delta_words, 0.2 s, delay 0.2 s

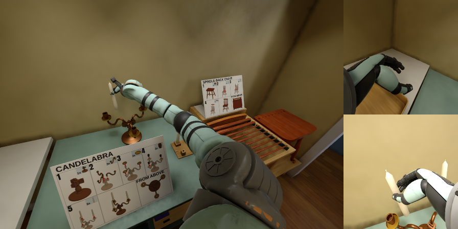R -310 358 668, -86 50 11, 13 1 99, 11, tips 12 26 104, 20 50 105, 6 51 105. L -564 364 22, 16 61 78, 98 -1 -19, 41, tips 13 -12 104, 20 -66 105, 5 -66 105. Base. Head -54 35. Camera 707, 3 60 80, 100 -4 0

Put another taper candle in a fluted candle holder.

R left 73 down 8 near 4 tipaway 0 close 11t503512497i499493498m500496498 L left 1 near 1 tipaway 0 close 1t500500500m500500500 B500500500
